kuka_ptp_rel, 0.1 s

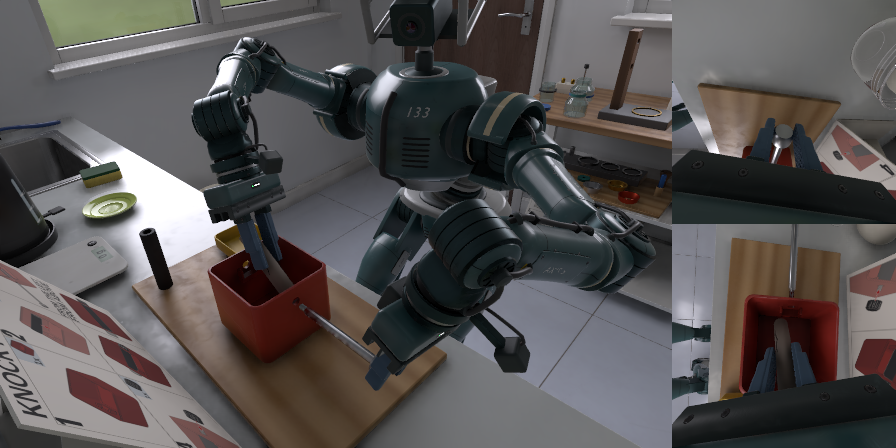R joints 120 -4 -116 55 -38 67 -60, 538 115 126, 7 39 -92, 95 27 19, 22. L joints 80 53 -50 72 91 -103 -73, 548 359 91, 16 -34 -92, 99 0 17, 26. Torso joints 247. Base. Camera 806 594 512, -55 -65 -53, -73 68 -7

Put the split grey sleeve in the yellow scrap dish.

R: PTP_REL {A1 0.03, A2 5.17, A3 1.08, A4 5.71, A5 0.97, A6 -3.18, A7 0.91}
R: GRIP(15.7)
L: GRIP(14.1)
